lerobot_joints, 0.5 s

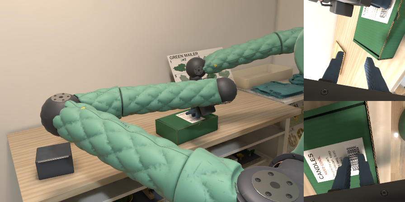R joints 119 37 -116 109 -72 76 -29, 735 -124 89, 2 0 -100, -100 -6 -2, 15. L joints 101 28 -89 133 42 -105 11, 655 -18 175, 87 6 -50, -50 -3 -87, 40. Torso joints 471. Base. Camera -189 614 566, 82 -46 -33, -51 -86 -5
{"right_j1.pos": 119.3, "right_j2.pos": 37.5, "right_j3.pos": -115.7, "right_j4.pos": 108.6, "right_j5.pos": -71.8, "right_j6.pos": 76.0, "right_j7.pos": -29.2, "right_grip.pos": 13, "left_j1.pos": 100.8, "left_j2.pos": 28.1, "left_j3.pos": -88.9, "left_j4.pos": 132.9, "left_j5.pos": 42.2, "left_j6.pos": -104.9, "left_j7.pos": 10.8, "left_grip.pos": 36, "t1.pos": 471.3, "forward.pos": 0.0, "left.pos": 0.0, "turn_left.pos": 0.0}

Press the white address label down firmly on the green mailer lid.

{"right_j1.pos": 124.3, "right_j2.pos": 43.2, "right_j3.pos": -114.8, "right_j4.pos": 107.3, "right_j5.pos": -68.3, "right_j6.pos": 82.1, "right_j7.pos": -35.8, "right_grip.pos": 51, "left_j1.pos": 100.8, "left_j2.pos": 28.1, "left_j3.pos": -88.8, "left_j4.pos": 132.9, "left_j5.pos": 42.3, "left_j6.pos": -104.9, "left_j7.pos": 10.7, "left_grip.pos": 36, "t1.pos": 470.5, "forward.pos": 0.0, "left.pos": -0.1, "turn_left.pos": 0.0}
